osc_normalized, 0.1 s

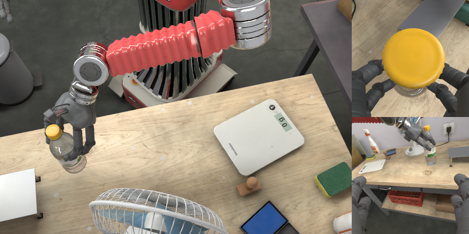R 512 -33 250, 21 92 -33, 93 -29 -21, 126, tips 18 -74 147, 18 74 147, -18 74 147, -18 -74 147. L 705 308 162, 62 1 -78, 2 -100 0, 46, tips 19 31 146, 18 -31 146, -18 -31 146, -18 31 146. Camera 739 708 940, -32 -30 -90, -68 73 0

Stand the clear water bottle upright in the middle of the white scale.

[0.000, 0.000, 0.000, 0.000, 0.000, 0.000, -1.00, 0.000, 0.000, 0.000, 0.000, 0.000, 0.000, 0.000, 0.000, 0.000, 0.000, 0.000, 0.000, -0.091, 0.070, 0.047, -0.007, -0.009, 0.024, 0.51, 0.000, 0.000, 0.000, 0.000, 0.000, 0.000, 0.000, 0.000, 0.000, 0.000, 0.000, 0.000]
